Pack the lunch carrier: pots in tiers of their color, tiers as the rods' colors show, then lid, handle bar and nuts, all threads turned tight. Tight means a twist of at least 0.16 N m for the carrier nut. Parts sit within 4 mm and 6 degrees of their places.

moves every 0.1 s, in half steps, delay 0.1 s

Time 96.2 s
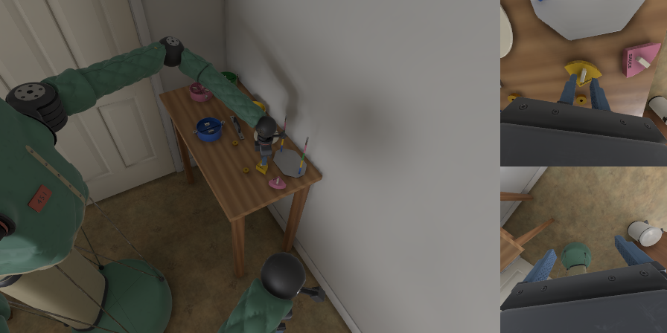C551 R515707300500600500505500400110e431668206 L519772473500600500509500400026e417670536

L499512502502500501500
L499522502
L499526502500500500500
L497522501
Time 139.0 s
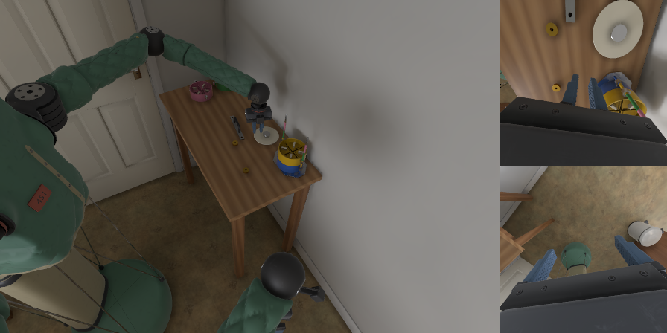C551 R515706300500600500505500400110e431668206 L511751504500600500599500515020e395666550

L461496611502532501500e458496517
L463496615502532501500e467494513
L465496612500532500500e471496511
L466496614500532500500e472502509
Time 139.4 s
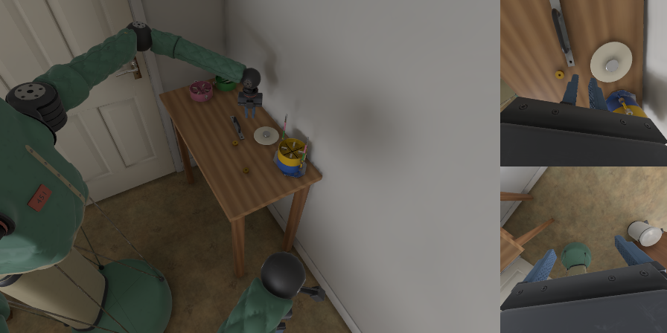C551 R515706300500600500505500400110e431668206 L502751530500600500599500490020e381665556

L468496615500534500500e475502507
L467498613502534501500e484500504
L467494613503532499500e486500504
L466494614501532498500e489502503
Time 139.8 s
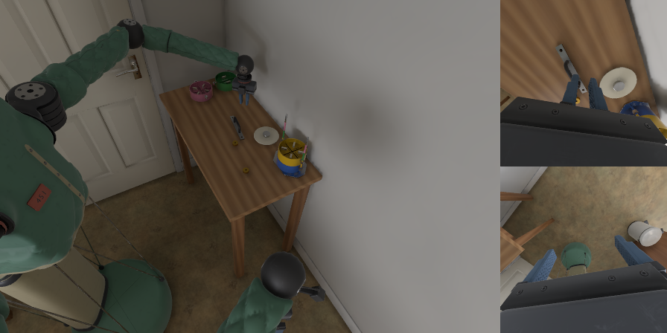C551 R515706300500600500505500400110e431668206 L495751555500600500594500465020e372664559

L467496613500532500500e500504500
L465496616502534501500e505504499
L466496614503534499500e513504498
L467496613501532498500
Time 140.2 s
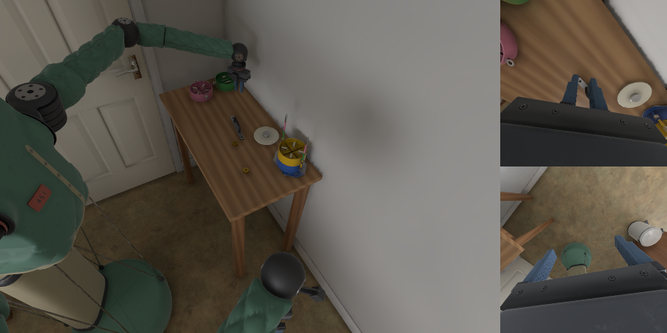C551 R515707300500600500505500400110e431668206 L488751581500600500582500443020e366663560

L468502611500532500500
L467510613502532501500
L470524608503532499500
L473540595503530499500
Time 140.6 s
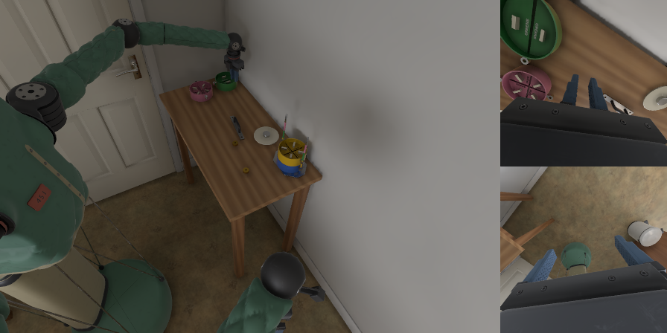C551 R515706300500600500505500400110e431668206 L482753607500600499566500425020e367665560

L478552570502522501500
L487558543502514501500e562534476
L492546518503508499500
L496526502
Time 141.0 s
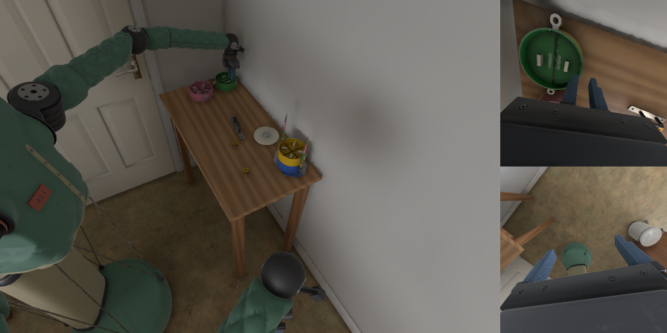C551 R515707300500600500505500400110e431668206 L477764624499600500552500414020e375670557

L497510498
hold
L498496496
hold
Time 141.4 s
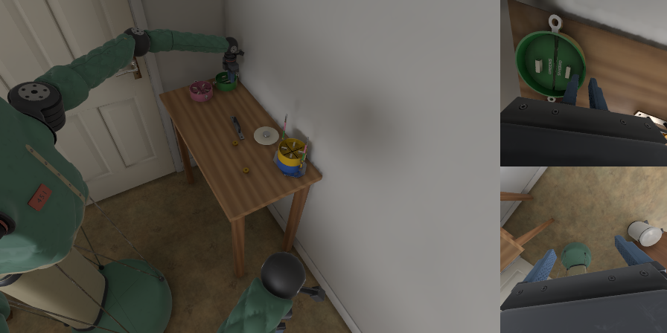C551 R515706300500600500505500400110e431668205 L477768625500600500550500414020e376672557

hold
hold
L499494497
L499494495
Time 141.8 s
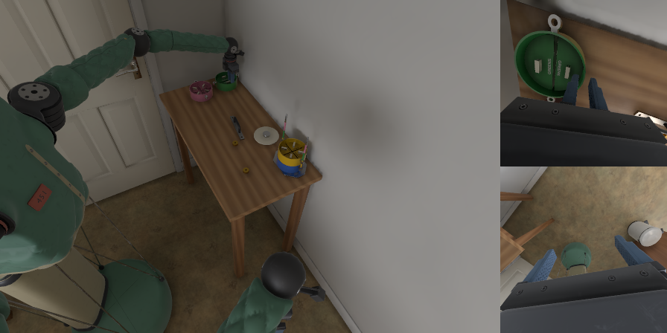C551 R515707300500600500505500400110e431668206 L477769625500600501550500414020e377672557

L499494495
hold
hold
hold
L498504496498500499500
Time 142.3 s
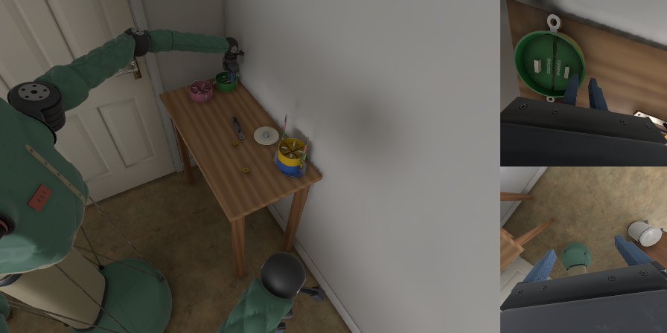C551 R515706300500600500505500400110e431668206 L477769625500600501550501414020e377672557

L495514497
L493526496
L495530497
L497526498
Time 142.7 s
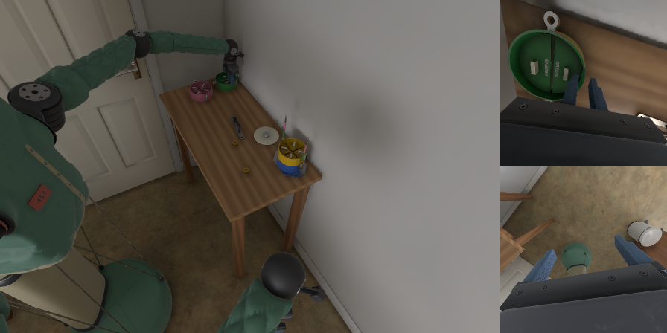C551 R515707300500600500505500400110e431668206 L477772624500600500550500414020e377674556

L497516498
L498504496
hold
hold
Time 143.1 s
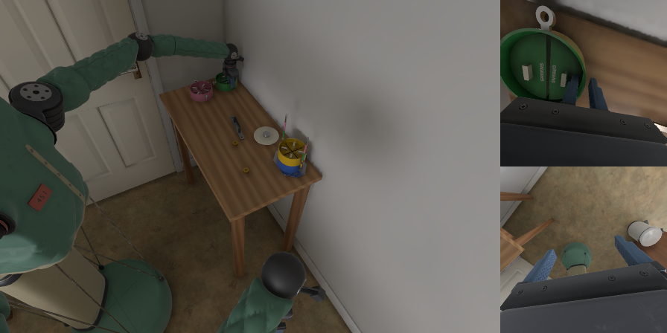C551 R515707300500600500505500400110e431668206 L477777624500600500551499414020e379676555

L497494498500500500480
hold
hold
hold
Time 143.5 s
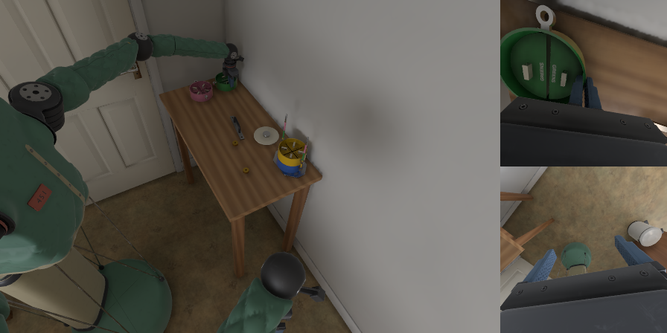C551 R515706300500600500505500400110e431668206 L477777624500600500551499414004e379676555

hold
hold
L497482498502500501500
L497462498
L497428498503500502500
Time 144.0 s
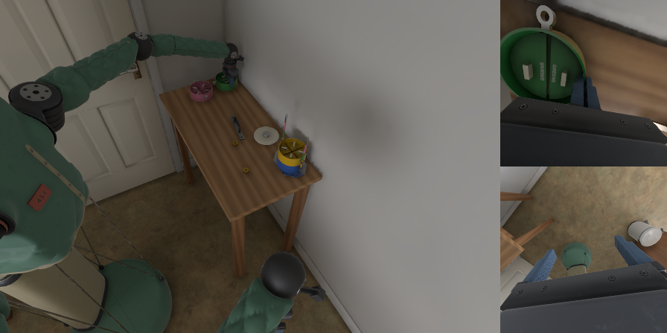C551 R515707300500600500505500400110e431668206 L477776624500600500550500414003e379676555

L496398495505504503500e494464506
L498378492506512501500e491458508
L500372488506518501500e492462507
L501370482505524503500
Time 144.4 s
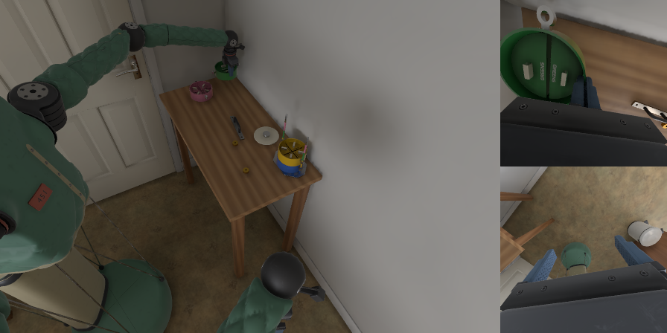C551 R515706300500600500505500400110e431668205 L477754624499600503545503411003e372667559

L504378477503528502500
L507380467502530501500
L508386454502530501500
L512392435502530501500
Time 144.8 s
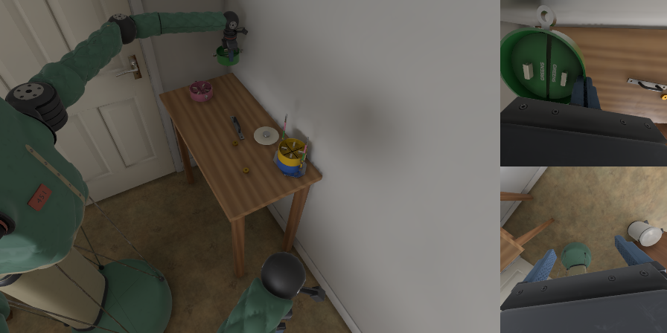C551 R515707300500600500505500400110e431668206 L478728618499600505525505403003e364660561

L517406419500530500500
L522428402500530500500e509488501
L525456389500530500500e515492497
L529474378500530500500e522496494
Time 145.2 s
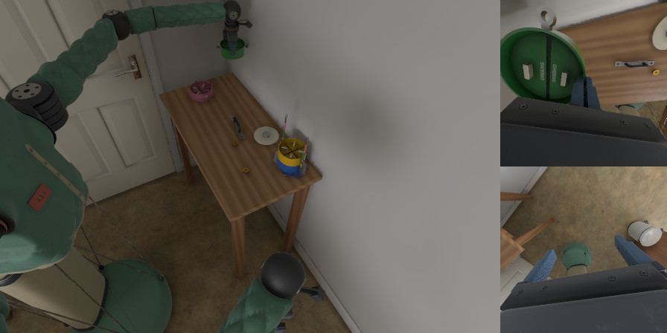C551 R515706300500600500505500400110e431668205 L482712599500600505503505400003e359656562

L527490382502530501500e526500494
L530496381500530500500e535502492
L534496377500530500500e543502490
L534496381501530498500e545500489
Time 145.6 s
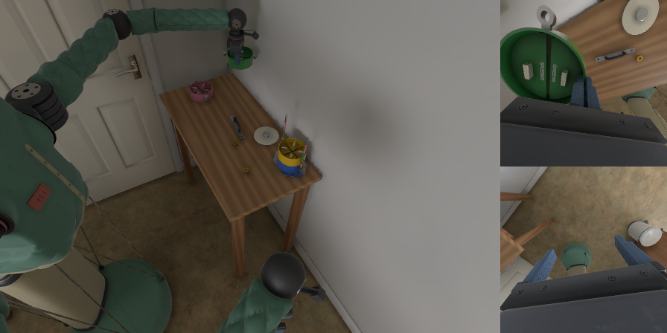C551 R515707300500600500505500400110e431667206 L489710574501600505480505402003e360656562

L537494380501530498500e555498488
L540494382501530498500e562496485
L543494382503530499500
L546494385503528499500
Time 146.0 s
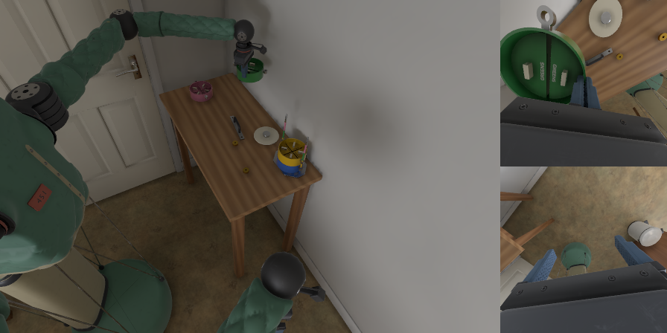C551 R515706300500600500505500400110e431668206 L498710548502600504458505409003e368655560

L547496386500528500500
L551494388500530500500
L552494389501530498500e592498465
L556492391501528498500e591496463
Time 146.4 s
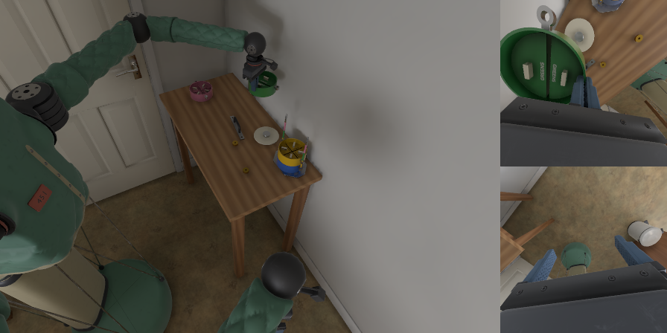C551 R515707300500600500505500400110e431668206 L509710523502600504439504421003e382655556

L559492391501530498500e594498457
L557492394501530498500e594500453
L558494395501530498500e601502445
L560492392502528497500e601504441
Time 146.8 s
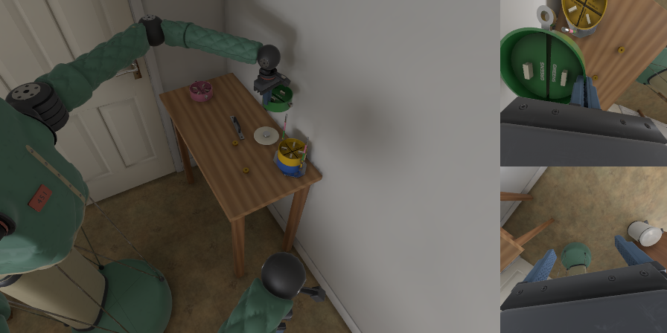C551 R515707300500600500505500400110e431668206 L522710500503600502422504437003e399654548

L557494397502526497500e596502438
L550496409501520498500e589502438
L540498426501510498500e573506445
L527498449e555506458
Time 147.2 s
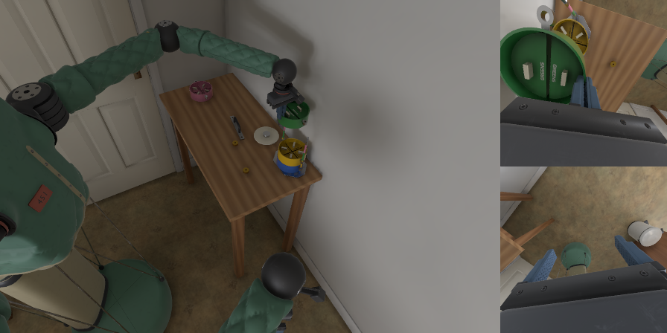C551 R515707300500600500505500400110e431668206 L534711479504600502413504451003e417654537

L512502472501502498500
L503498490
L498494499500500496500
L497494501
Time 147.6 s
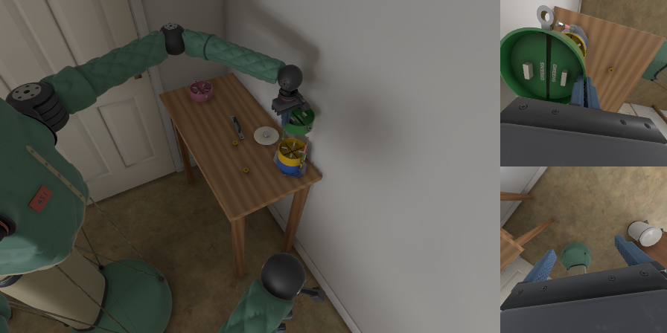C551 R515707300500600500505500400110e431667205 L538712473504600502412504453003e422655533

hold
hold
hold
L497494501
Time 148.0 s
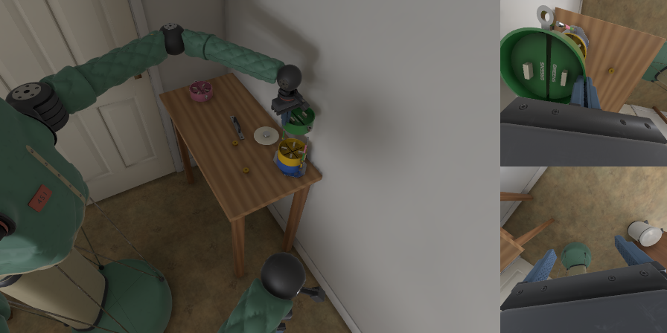C551 R515707300500600500505500400110e431667206 L538712473505600502412505453003e422655533

L496494502
hold
hold
hold
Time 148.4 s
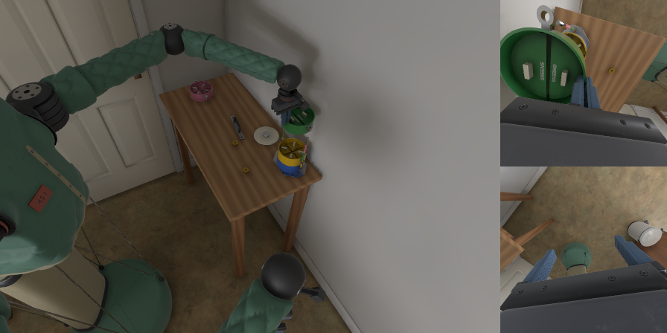C551 R515707300500600500505500400110e431667206 L537712474505600502412505453003e422655533

hold
L498508499502500497500
L500522500
L499536502
L498542499
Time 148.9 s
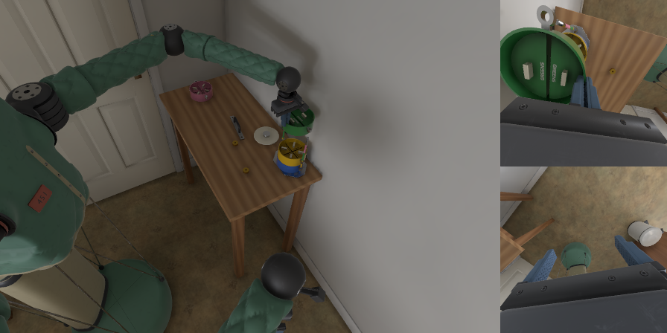C551 R515707300500600500505500400110e431667206 L538715474506600503412506453003e422656533

L498534499
L497520501
L497512501e521504484
L497508498
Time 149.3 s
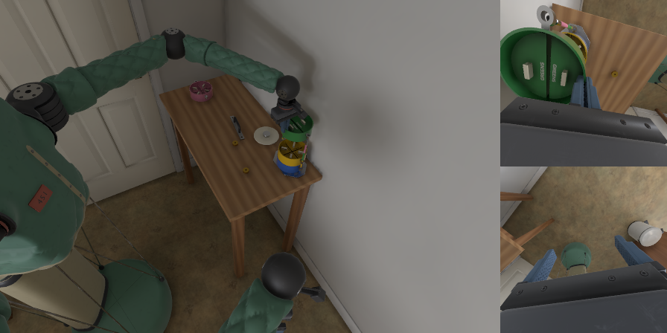C551 R515707300500600500505500400110e431667206 L538723474505600503412506453003e422660533

L497508498
L497508498
L497512498500500500500
L498512499
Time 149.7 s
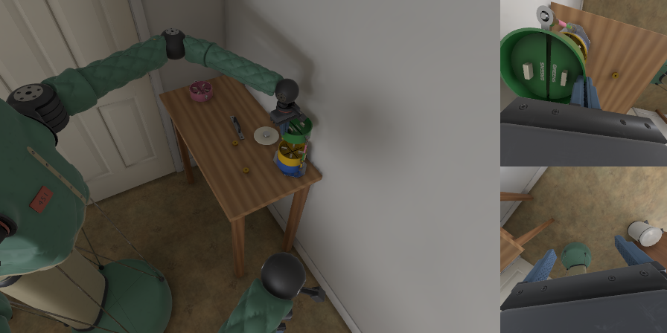C551 R515706300500600500505500400110e431668206 L538726474506600503412506452003e422660533

L498512499
L497510501
L497516501
L498524499500500500500
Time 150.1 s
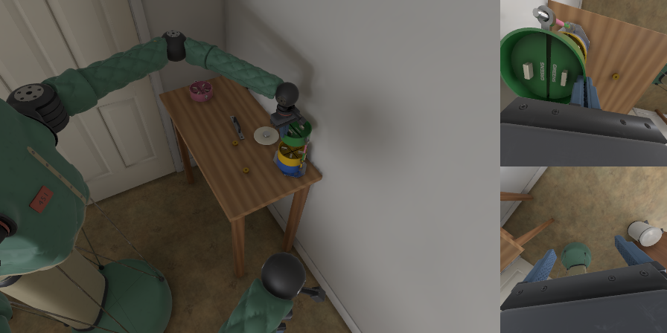C551 R515707300500600500505500400110e431668206 L538731474505600502412505452003e422662532

L498542499
L498558499501500503500
L498560499e523530476
L498552499499500502500e526524476
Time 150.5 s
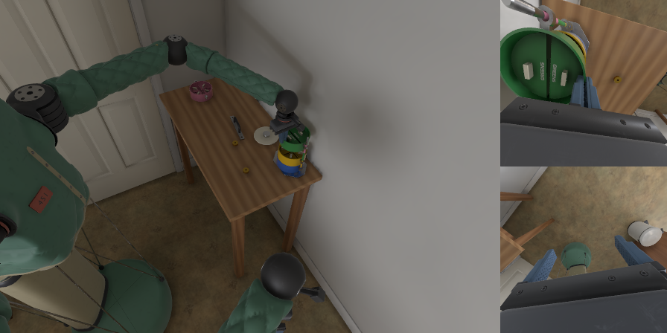C551 R515707300500600500505500400110e431668206 L538741474503600502412503452003e424666531

L497536501
L496522500
L498502499
hold
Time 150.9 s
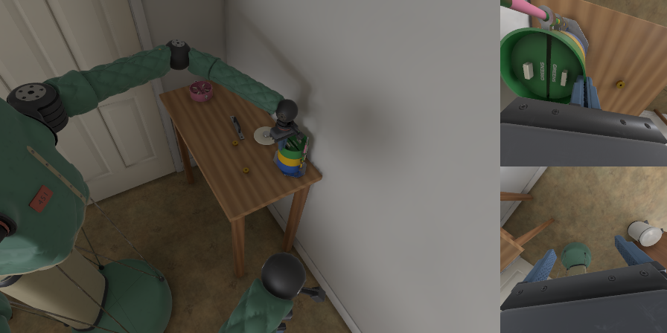C551 R515707300500600500505500400110e431668206 L538750474501600501412501452003e425670530

hold
hold
L498498499499500502517
hold
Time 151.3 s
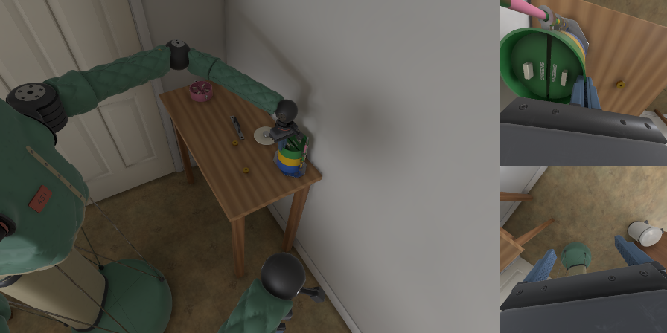C551 R515707300500600500505500400110e431668206 L538750474501600501412502452003e425670530

hold
L497498501
L497494501
L497482501
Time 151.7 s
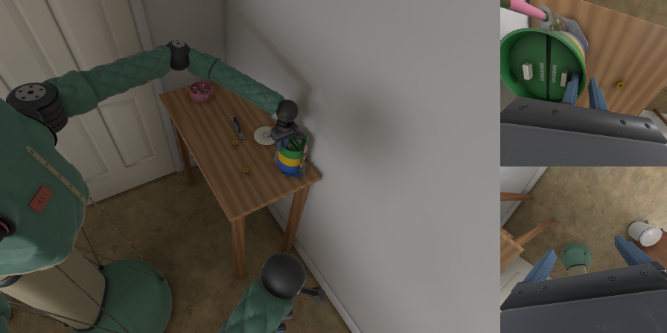C551 R515707300500600500505500400110e431668206 L538751474500600501412501452020e425670530

L496466502
L490450517
L480442539499500502500
L466454571e469484526
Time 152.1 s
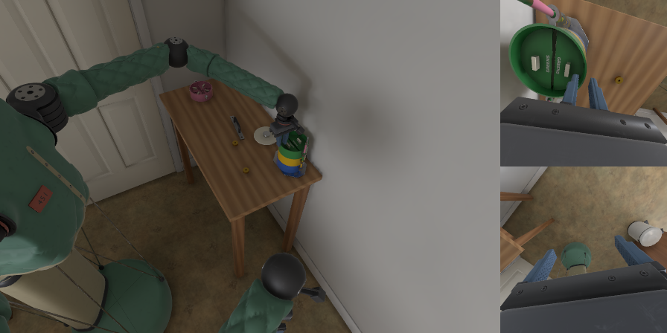C551 R515707300500600500505500400110e431668206 L537743477500600501412501452020e423668531

L454476596e454488536
L449490612e448498537
L448498613e448504534
L448498613e446498533
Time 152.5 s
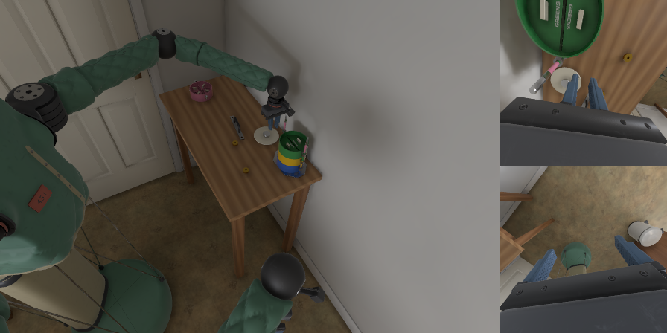C551 R515706300500600500505500400110e431668206 L527738498500600500412500452020e411664541

L450498610
L449496609
L448494606
L442496608e456496521
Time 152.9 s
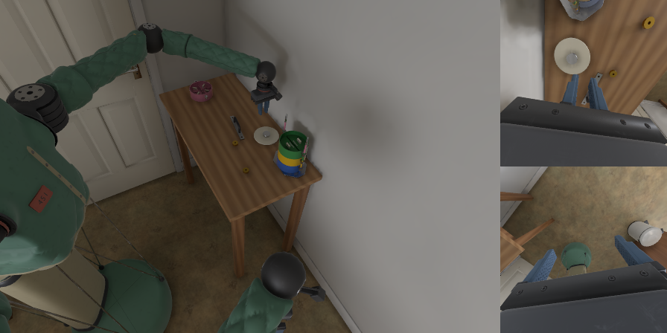C551 R515706300500600500505500400110e431668206 L517738523500600500412500452020e395664550

L442496605
L439494606
L439498601
L436496602
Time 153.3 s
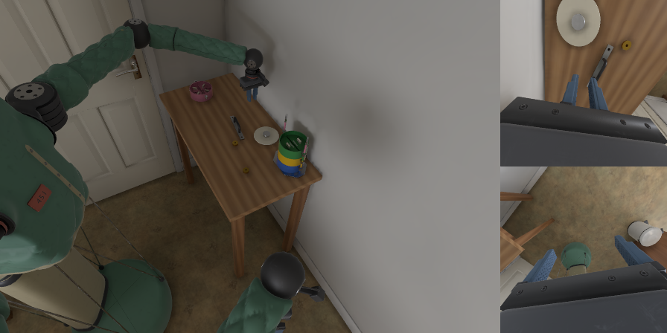C551 R515707300500600500505500400110e431668206 L504738547500600500412500452020e380662556

L432496602
L429496600
L429494595501502498500e455492511
L423496597e456492509
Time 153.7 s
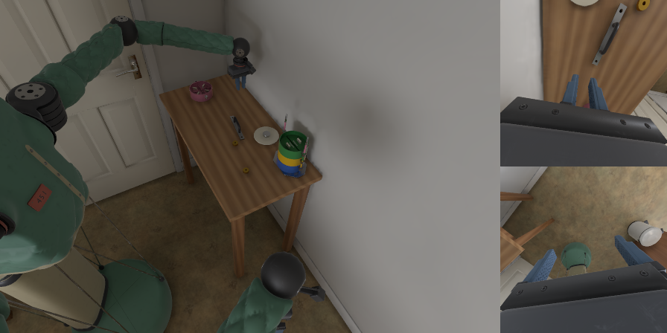C551 R515707300500600500505500400110e431668206 L489739569500600500412500453020e365662560

L425494590
L421496593
L423498589
L418502594
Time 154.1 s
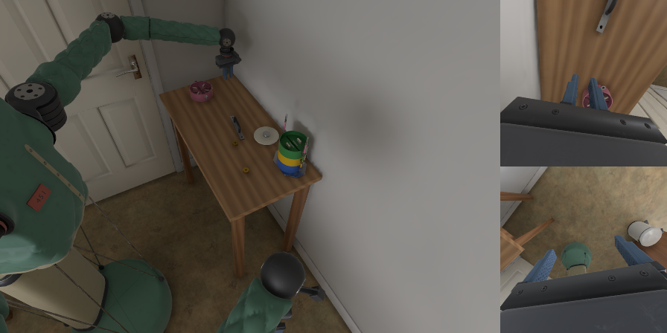C551 R515706300500600500505500400110e431668206 L473738590501600500412500453020e351660563

L420510590
L426526584
L428544581
L440568567
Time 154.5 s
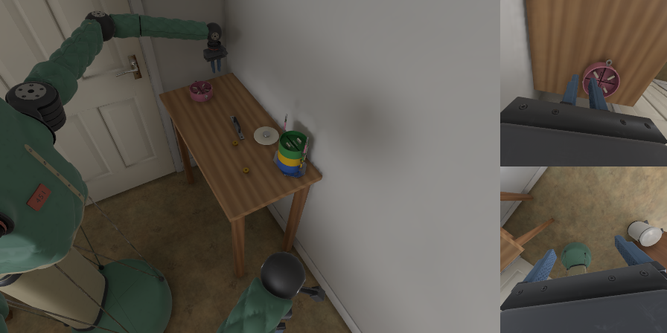C551 R515706300500600500505500400110e431668206 L456744611501600500412500453020e341659564

L455584550
L469588530
L485574514
L494552503
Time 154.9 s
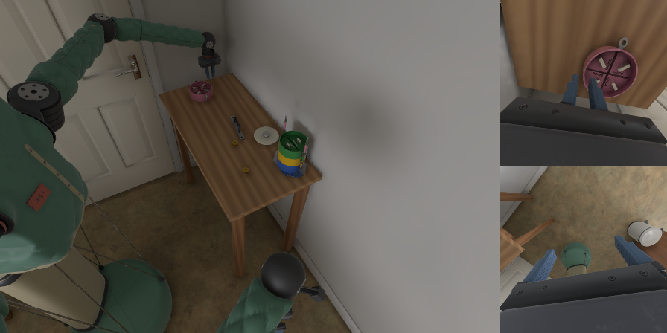C551 R515707300500600500505500400110e431668206 L448762621500600500412500453020e342661564

L494528499
L497510498
hold
hold
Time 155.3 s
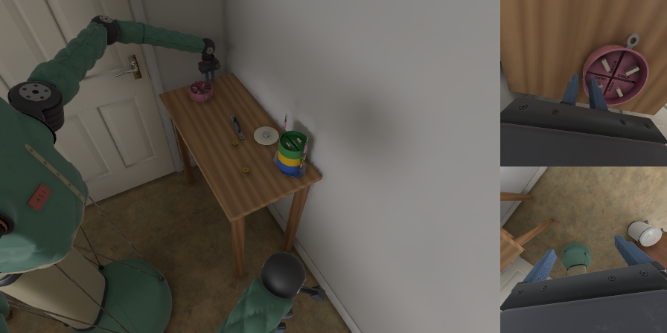C551 R515707300500600500505500400110e431668206 L447769621500600500412500453020e344663563

hold
hold
L498496496
L498500496
L498508496
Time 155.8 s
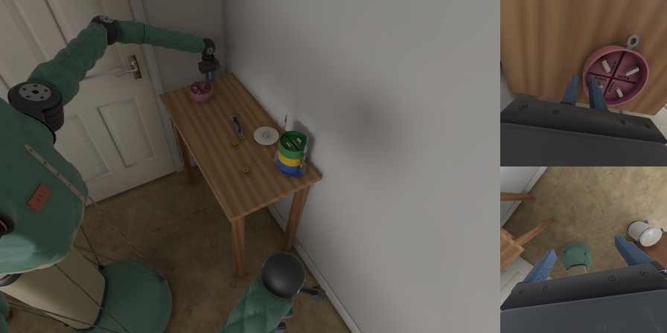C551 R515707300500600500505500400110e431668206 L447769621500600500412500453020e345663563

L499518495499502502500
L499530495
L498530496e534512497
L498522496
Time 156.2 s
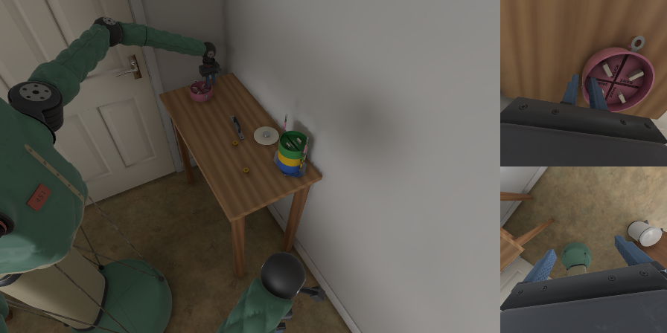C551 R515707300500600500505500400110e431668206 L447775621499600500411499454020e347665563

L499508497
hold
hold
L497496498502500501480
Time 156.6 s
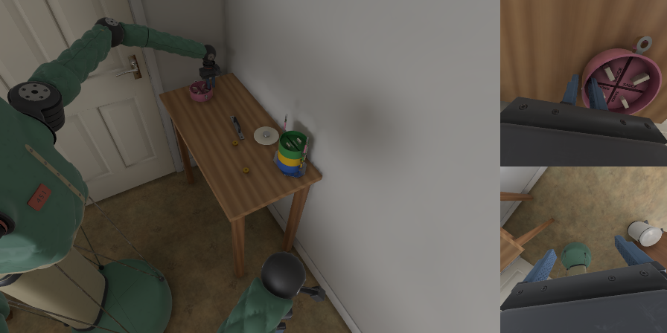C551 R515706300500600500505500400110e431668206 L447777621500600500411499454020e349665563

hold
L499496497
hold
hold
hold
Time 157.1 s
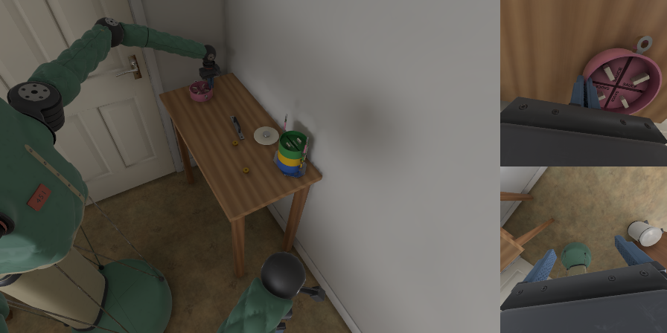C551 R515707300500600500505500400110e431668206 L447777621499600500411499454003e349665563

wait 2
L499494497
hold
L498494496
L498494496
hold
L498492496
L498480496499500502500
L497462498
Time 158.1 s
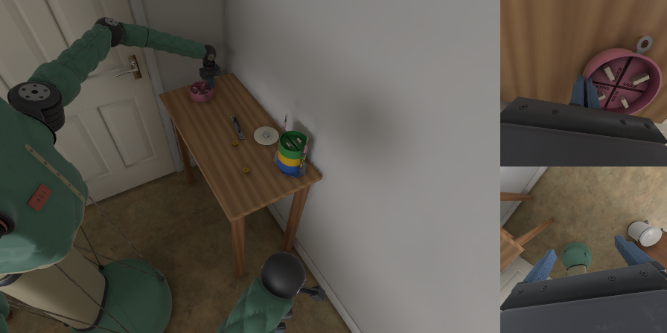C551 R515707300500600500505500400110e431668206 L447777620499600500411500454003e348665563

L498432496498498503500
L496402495497494505500
L497382494497482505500
L500374488497470505500
